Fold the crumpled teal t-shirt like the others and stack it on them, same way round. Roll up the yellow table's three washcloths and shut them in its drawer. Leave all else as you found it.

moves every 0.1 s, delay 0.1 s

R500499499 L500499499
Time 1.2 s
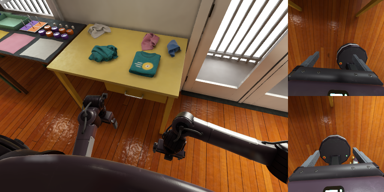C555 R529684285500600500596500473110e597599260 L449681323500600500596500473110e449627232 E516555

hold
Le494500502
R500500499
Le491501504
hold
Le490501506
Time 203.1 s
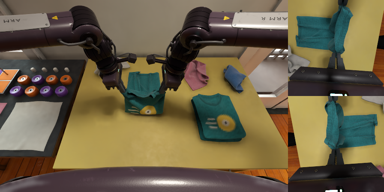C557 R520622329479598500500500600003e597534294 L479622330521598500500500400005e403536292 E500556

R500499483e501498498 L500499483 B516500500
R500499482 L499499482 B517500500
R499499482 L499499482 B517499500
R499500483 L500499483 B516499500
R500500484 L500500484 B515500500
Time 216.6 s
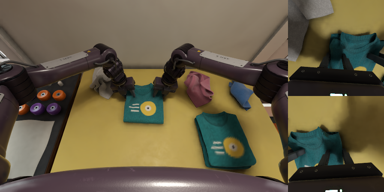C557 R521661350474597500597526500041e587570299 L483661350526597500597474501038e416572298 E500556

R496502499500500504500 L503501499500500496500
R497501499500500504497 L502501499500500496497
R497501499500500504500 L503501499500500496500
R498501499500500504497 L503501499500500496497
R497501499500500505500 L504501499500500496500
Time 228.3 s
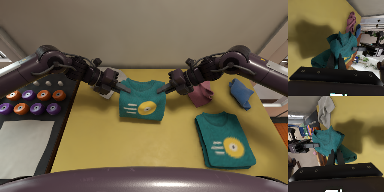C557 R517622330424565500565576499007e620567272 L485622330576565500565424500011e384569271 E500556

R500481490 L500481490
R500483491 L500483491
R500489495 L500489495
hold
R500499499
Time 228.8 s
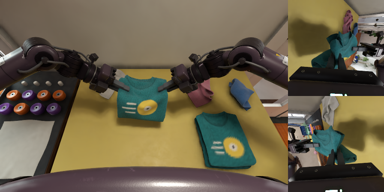C557 R517614326424565500565576499007e622565270 L485614326576565500565424500011e382567270 E500556

hold
L500499498
hold
hold
hold
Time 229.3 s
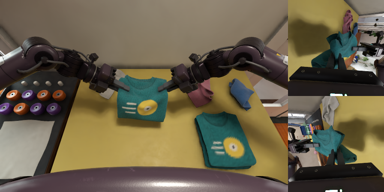C557 R517614326424565500565576499007e622565270 L485614326576565500565424500011e382567269 E500556

hold
hold
hold
hold
hold
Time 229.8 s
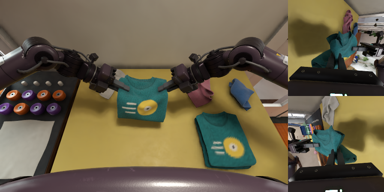C557 R517614326424565500565576499007e622565270 L485614326576565500565424500011e382567269 E500556

B499498500
B497493500
B493484500
B488475500
B483466500
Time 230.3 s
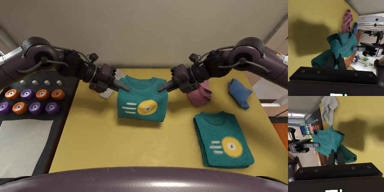C557 R518614326424565500565576499007e625565268 L486614326577564500564423500011e385567268 E500556

B480459499
B477453499
B475448500
B473444500
B472442499
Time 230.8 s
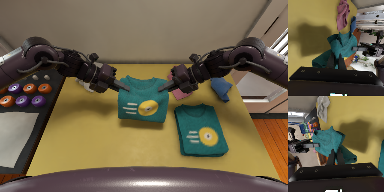C557 R517614326424565500565576499007e625565268 L486614326576565500565424500011e386567268 E500556

B471440499
B471440500
B472441500
B473444499
B475448499
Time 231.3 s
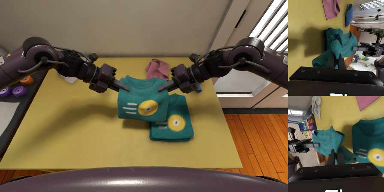C557 R517614326424565500565576499007e621565270 L485614326576565500565424500011e382567270 E500556

B477453500
B480459500
B484467500
B488475500
B492483500
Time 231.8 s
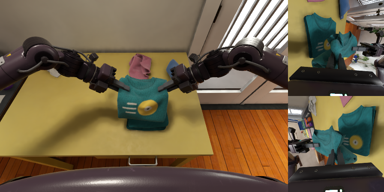C556 R517614326424565500565576499007e621565270 L485614327576565500565424500011e382567269 E500556

B496492500
hold
hold
hold
hold
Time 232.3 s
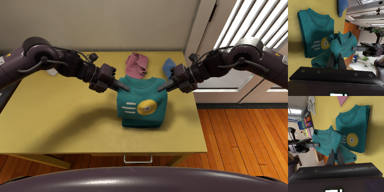C557 R517614326424565500565576499007e621565270 L485614326576565500565424500011e382567269 E500556

hold
hold
hold
hold
hold
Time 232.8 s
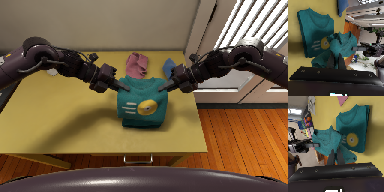C557 R517614326424565500565576499007e621565270 L485614326576565500565424500011e382567269 E500556

hold
hold
hold
R499506501 L499506501
R499512503 L499512503
R499515504 L499515504
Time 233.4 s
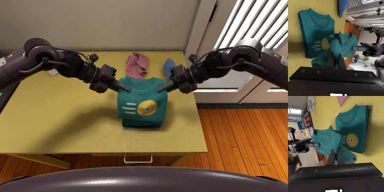C557 R517616327424565500565576499007e621566271 L485616327576565500565424500011e382568270 E500556

R499514504 L498515504
R499514503 L498514503
R498514503 L498513503
R499513505 L499512505
R499511508 L499512508
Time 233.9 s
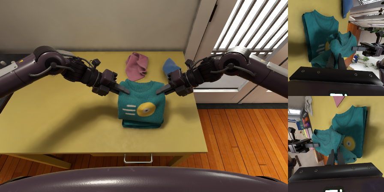C557 R516624329424565500565576499007e619569273 L484624329576565500565424500011e384570271 E500556

R499510509 L499511509
R499510509 L499510508
R500510508 L499510508
R500510508 L500510508
R500511508 L500511508
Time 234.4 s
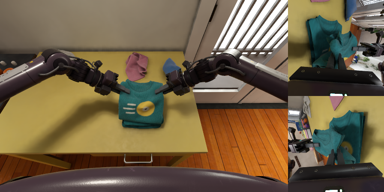C557 R516631335424565500565576499007e615572276 L484631335576565500565424500011e387573274 E500556

R499512508 L499512509
R500513508 L499512509
R500512508 L500512508
R500512508 L500512508
R499511508 L499511507
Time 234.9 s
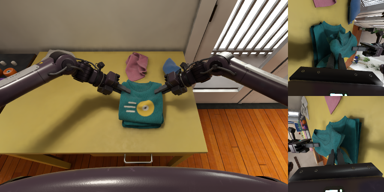C557 R516638340424565500565576499007e612574279 L484638340576565500565424500011e390575277 E500556

R500507505 L500507504
hold
hold
hold
hold
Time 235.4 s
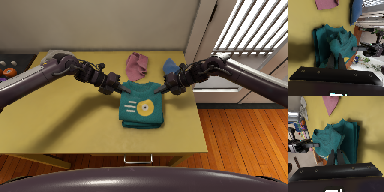C557 R515640342424565500565576499007e610576281 L484640342576565500565424500011e392577278 E500556

R500499499
L501499499
hold
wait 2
R501503501 L500503501
R501507504 L500507504
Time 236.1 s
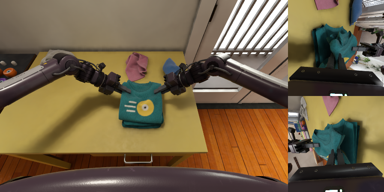C557 R516641342424565500565576499007e610576281 L484641342576565500565424500011e392577279 E500556

R501509505 L501509505
R501509505e494500506 L501509505
R501509504 L501509504e507500507
R501508504 L501508503
R501509503 L500509504
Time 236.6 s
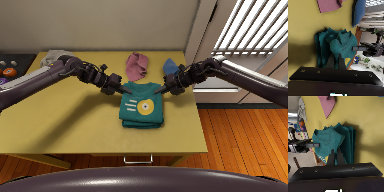C557 R516646345424565500565576499007e608576283 L484646345576565500565424500011e395578281 E500556

R500510503 L501510503
R500511503 L501510503
R501510503 L500510503
R500506501 L500506501
hold
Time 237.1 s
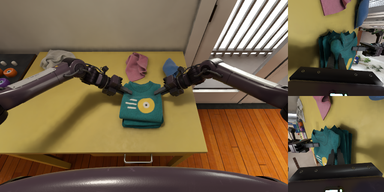C556 R516651347424565500565576499007e605578285 L484651348577564500564423500011e398580284 E500556

hold
hold
R499501500500500500505 L500501499500500501510
R499499500500500500517 L501500499500500501516
R499497500 L501498499
R500496499 L500497499
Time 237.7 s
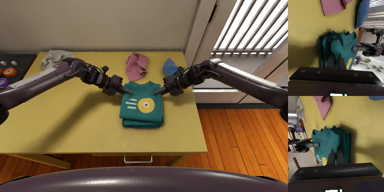C557 R516651347424565500565576499007e605578285 L484650347576565500565424500012e398579284 E500556

L498499499
R501499499 L496501499
R502500499 L496500499
R503500499 L496500499
R507500499 L493500499
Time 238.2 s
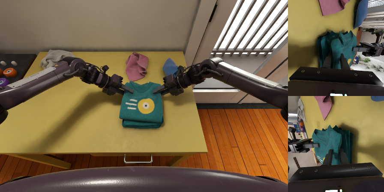C557 R516649347423564500564577499023e605578285 L485649347577564500564423500026e398579283 E500556

R511500499 L489500499
R513500499 L487500499
R512500499 L487500499
R512500499 L487500499
R512500499 L488500499
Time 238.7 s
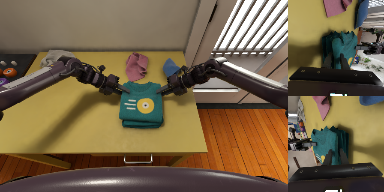C557 R522650347424564500564576499024e608577283 L479649347576565500565424500026e395578281 E500556

R510498500 L488500499
R510498500 L487500499
R510498499 L487500499
R511497499 L487498499500500500500
R514492499 L484492499
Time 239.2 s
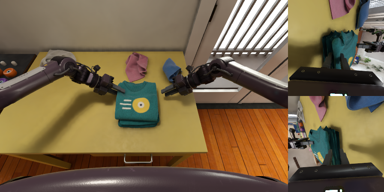C557 R528649347424565500565576499024e610576281 L473649347576565500565424500026e393577280 E500556

R518486499 L482486499
R519482498 L482482498500500500497
R518483498 L482483498
R511490499 L489489499
R503497499
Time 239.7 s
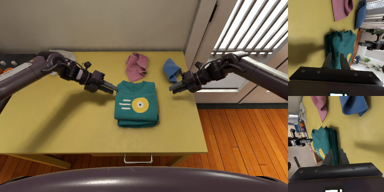C557 R537642347424565500565576499024e615571278 L463642347576565500565424500027e389573277 E500556

L500500499
hold
hold
hold
hold
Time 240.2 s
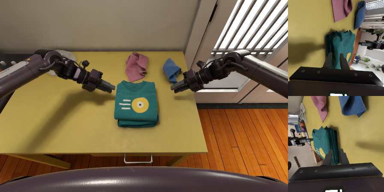C557 R537642347424565500565576499024e615571278 L463641347576565500565424500024e389573277 E500556

hold
R501495500504495496500 L502495496503504503503
R501491500508490493500 L503490493506507507500
R500489500509488493500e494484512 L503488492507508508500
R501490499509488492503 L503489491507509508504e500486504
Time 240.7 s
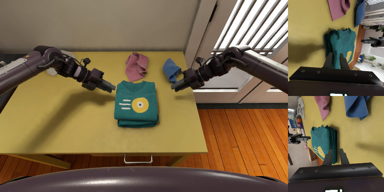C557 R538639347429570497570570514024e614567280 L464638345571571498570430489027e388570277 E500556

R501490500509488492500 L504488492507509508500e501486505
R501490500509488492500 L503488492506508508500
R501490500509488492500 L503489491506508508500
R501490500509488493500 L504488492507509508500
R501490500509488493500 L504488492507509508500
